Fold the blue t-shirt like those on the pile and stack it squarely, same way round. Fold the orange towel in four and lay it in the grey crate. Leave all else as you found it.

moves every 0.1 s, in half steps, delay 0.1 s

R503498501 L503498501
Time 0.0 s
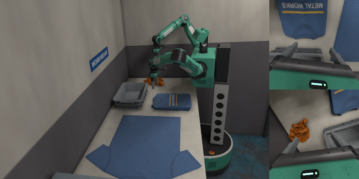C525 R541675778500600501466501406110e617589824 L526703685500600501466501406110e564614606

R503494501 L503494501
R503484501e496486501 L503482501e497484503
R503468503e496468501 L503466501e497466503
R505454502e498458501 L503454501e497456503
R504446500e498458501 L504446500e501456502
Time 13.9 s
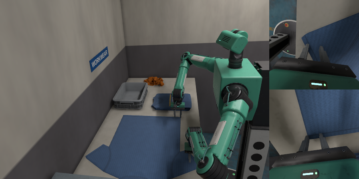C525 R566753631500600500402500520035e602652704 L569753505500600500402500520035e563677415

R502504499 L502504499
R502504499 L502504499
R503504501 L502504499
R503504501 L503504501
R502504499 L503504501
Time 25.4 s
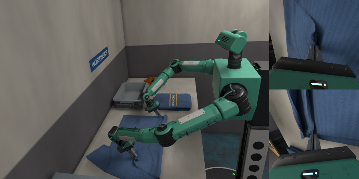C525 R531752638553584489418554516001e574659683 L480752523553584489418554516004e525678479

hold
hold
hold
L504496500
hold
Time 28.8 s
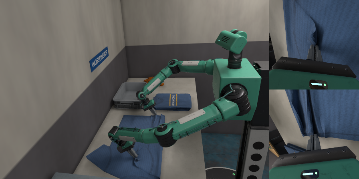C525 R523748641551586490416552517001e572655681 L480752523553584489418554516004e525678479

R526460494502500510500
R528460495501500508500
R530460495502500510500
R532462494502500510500
R535464491502500510500e527468526
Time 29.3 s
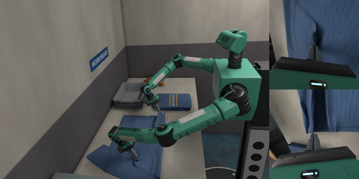C525 R531737640541591492411542518001e581647690 L480752523553584489418554516004e525678479

R536464492503500512500
R536466492503500512500
R538468492502500510500
R538470492502500510500
R536474492502500510500
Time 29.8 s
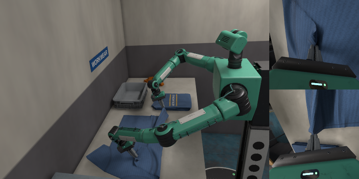C525 R539729638532595494407532518001e590640697 L480752523553584489418554516004e525678479

R536478492501500508500
R531480492500500506500
R517486495501500504500
R508496499
hold
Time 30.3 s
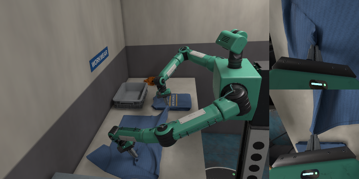C525 R546724636525597495405526519001e595638700 L480752523553584489418554516004e525678479

hold
hold
hold
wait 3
R492504501499500498500
R482510503500500494500
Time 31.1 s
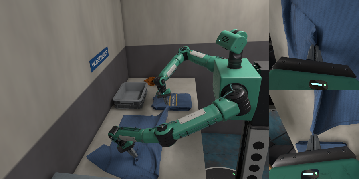C525 R546725636526596495405526519001e595638700 L480752523553584489418554516004e525678479

R476514505498500490500
R474516504498500490500
R474518504498500490500
R474518506498500490500
R472520506497500488500
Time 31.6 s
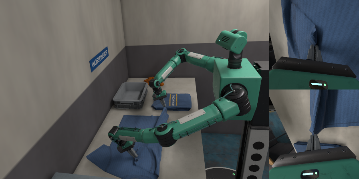C525 R539729638535593493408536518001e587642695 L480752523553584489418554516004e525678479

R472522505497500488500e460516470
R472522505498500490500
R472524506498500490500
R472524506498500490500
R472524505499500492500
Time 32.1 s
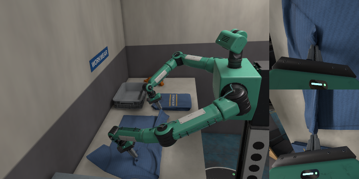C525 R530736640545589491413546517001e578648688 L480752523553584489418554516004e525678479

R474524504500500494500
R475526503500500494500
R475526503500500494500
R476524505500500494500
R478522504500500494500
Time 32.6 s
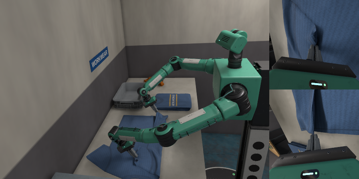C525 R523744641552585490417553517001e571655680 L480752523553584489418554516004e525678479

R480522504498500494500
R482522503498500494500
R486518503500500496500
R494510500
R500502500
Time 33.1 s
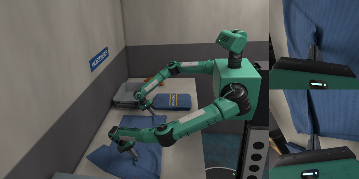C525 R517749642556582489420557516001e566660673 L480752523553584489418554516004e525678479

hold
hold
R502498499500500500512 L502498499500500500510
R500496500
R500494500500500500516 L502494499500500500515
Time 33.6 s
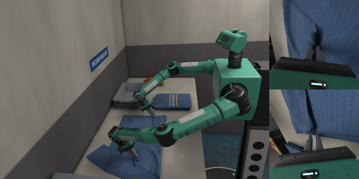C525 R517750642556582489420557516013e566660673 L479752523553584489418554516014e525678479

R498492501 L500490500
R496490500 L496490500
R491484499 L492484501
R490480502 L490480502
R488478503501500508500 L488476503503500507500
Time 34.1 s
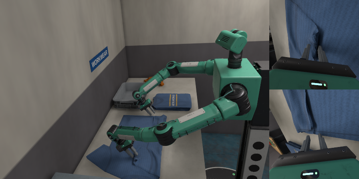C525 R515747642556582489420557516028e565659672 L477749524553584489418554516027e524676481

R486480503503500514500 L486474501503500514503
R486476503503500518500 L484470498502500516500
R484474502503500518503 L484468498502500516500
R482472503505500517500 L481464497504500516500
R482472498505500517500 L481462497504500516500e498474479
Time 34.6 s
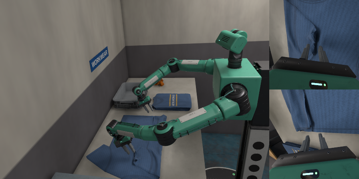C525 R510740643543590492412544518031e568653677 L472741524541591492411542518030e524671473

R482468498503500518500e503470507 L482458492505500517500
R482466498502500516500 L481456490503500518500
R482462498502500516500 L481456490502500516500
R482464498503500518500 L481454490504500516503
R484464498505500517500 L485456489504500516500
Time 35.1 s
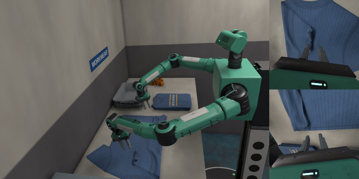C525 R505732643527596494406528519031e571644681 L466730521526596495405526519033e524664465

R483464496505500517503 L485456489502500516500
R485464495503500518500 L484458487502500516500
R486466497503500518500 L487460488504500516500
R486470497502500516500 L487460488504500516500
R488470496504500516500 L487464490502500516503e505480481
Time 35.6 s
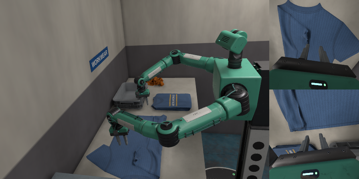C525 R499722642510600498402510519034e574638684 L461718518509600498402509520034e526659457

R490474497505500517500 L489468489502500516500e505482481
R490476497502500516500 L492472490504500516500e504490483
R496486500502500510500 L496482495e503498492
L500494500501500504500e499500503
hold
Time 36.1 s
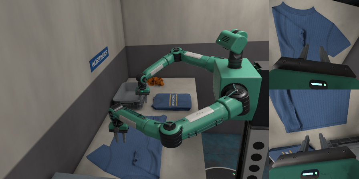C525 R498718642500600500402500519034e576635686 L459713517500600500402500520036e528656452

R502498499
hold
B506500500
B516500501
B526499502
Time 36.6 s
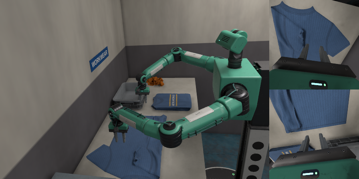C525 R495717642500600500402499519034e573635686 L457713517500600500402499520036e525656452

B535499502
B542499502
B545499503
B545499503
B543500503
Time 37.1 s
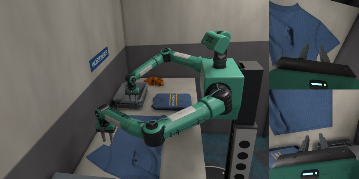C525 R472718646500600500402500518034e550635691 L435714521500600500402500519036e504656456

B538500502
B530499502
B520499501
B509500500
hold
